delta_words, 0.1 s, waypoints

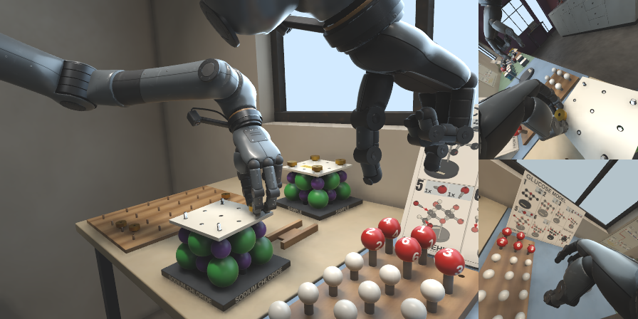R 162 86 332, 0 100 0, 97 0 22, 40, tips 17 8 124, 27 84 125, 6 44 75, -13 40 67. L 14 200 579, 0 100 0, -39 0 92, 24, tips 18 -27 123, 25 -68 125, 6 -67 125, -13 -41 58. Base. Camera 329, -2 20 98, 100 8 0

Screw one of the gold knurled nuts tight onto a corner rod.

R right 0 tipaway 0 close 1t500500500i500500500m500500500r500500500 L left 1 down 1 near 1 ccw 36 open 2t500501499i500499499m500498500r500500499 B500500500
